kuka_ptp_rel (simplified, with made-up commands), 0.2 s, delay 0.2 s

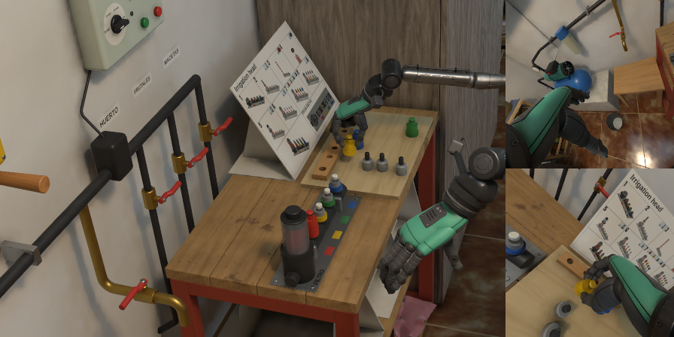R joints 2 46 12 94 39 -61 13, 486 -499 841, 2 0 -100, 96 -28 2, 22, tips 15 29 124, 24 65 125, 6 65 124, -10 40 59, -21 40 54. L joints 54 86 -36 132 67 -81 55, 428 305 1075, 0 0 -100, -99 -17 0, 96, tips 15 12 123, 21 -106 124, 4 -106 125, -13 -107 122, -28 -104 102. Torso joints 286. Base. Camera 594 1346 1970, 7 -84 -54, -99 -1 -11

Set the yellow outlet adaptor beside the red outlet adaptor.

R: PTP_REL {A1 4.16, A2 1.56, A3 -3.80, A4 -0.63, A5 8.22, A6 -1.01, A7 -10.84}
R: GRIP(7.0)
R: SET_ring({ring_x -0.4, ring_y 0.8, ring_z -1.0})
R: SET_little({little_x -0.3, little_y 0.8, little_z -1.8})
